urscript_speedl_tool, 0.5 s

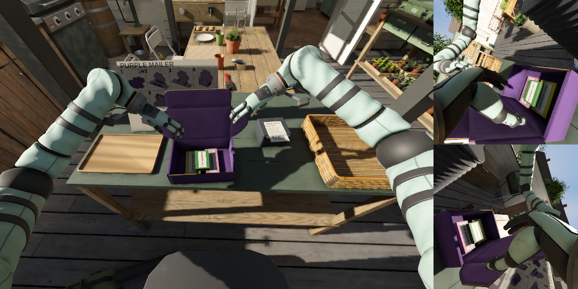R 87 351 393, -30 93 20, -85 -17 -50, 64, tips 13 1 104, 18 77 105, 4 78 105. L -153 392 365, 20 96 18, -93 13 35, 64, tips 13 -1 104, 18 -78 105, 3 -78 105. Base. Head 0 45. Camera 577, 0 78 63, 100 0 0

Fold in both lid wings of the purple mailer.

speedl(in_tool([-0.075, -0.015, 0.014, -0.03, 0.02, -0.17]), a=5) # right
rq_move(54) # right
set_thumb([0.000, 0.000, 0.000]) # right
set_index([0.000, 0.000, 0.000]) # right
set_middle([0.000, 0.000, 0.000]) # right
speedl(in_tool([-0.081, 0.088, -0.085, 0.13, -0.14, 0.29]), a=5) # left
rq_move(52) # left
set_thumb([0.000, 0.000, 0.000]) # left
set_index([0.000, 0.000, 0.000]) # left
set_middle([0.000, 0.000, 0.000]) # left
set_base([0.000, 0.000, 0.000])
set_head([0.00, 0.00])
